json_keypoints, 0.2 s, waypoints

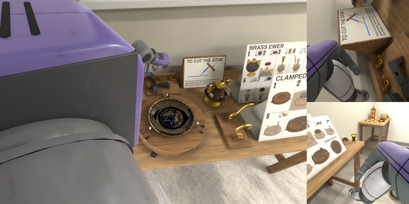R 440 -237 205, 35 50 -79, 93 -31 21, 8, tips 15 30 124, 16 63 126, 6 43 74, -10 40 66. L 457 560 143, 20 52 -83, -95 29 -4, 21, tips 15 -22 125, 15 -72 125, 7 -43 74, -10 -40 66. Base. Head 56 50. Camera 82 64 598, 36 53 -77, 83 -56 0
{"right": {"points": [398.6, -297.7, 300.1, 426.8, -232.9, 202.0, 453.3, -241.7, 207.9], "thumb": [15.3, 29.9, 124.3], "index": [15.6, 63.4, 125.6], "middle": [6.4, 43.4, 73.9], "ring": [-9.9, 39.9, 65.8]}, "left": {"points": [433.3, 497.8, 243.1, 437.3, 565.8, 142.3, 476.2, 553.9, 144.0], "thumb": [14.9, -21.8, 124.8], "index": [15.2, -71.7, 125.5], "middle": [6.6, -43.4, 74.3], "ring": [-10.0, -39.8, 65.9]}, "base": [0.0, 0.0, 0.000], "head": [0.977, 0.872]}

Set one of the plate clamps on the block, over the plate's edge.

{"right": {"points": [398.6, -297.7, 299.9, 426.8, -232.9, 201.9, 453.3, -241.7, 207.8], "thumb": [15.5, 30.3, 124.1], "index": [15.5, 63.2, 125.6], "middle": [6.3, 43.4, 73.7], "ring": [-9.9, 39.9, 65.1]}, "left": {"points": [438.3, 531.6, 224.0, 430.5, 602.4, 125.2, 470.7, 595.5, 125.6], "thumb": [15.0, -22.2, 124.8], "index": [15.1, -71.1, 125.4], "middle": [6.6, -43.6, 73.6], "ring": [-10.0, -40.5, 65.3]}, "base": [-0.1, 0.0, 0.000]}
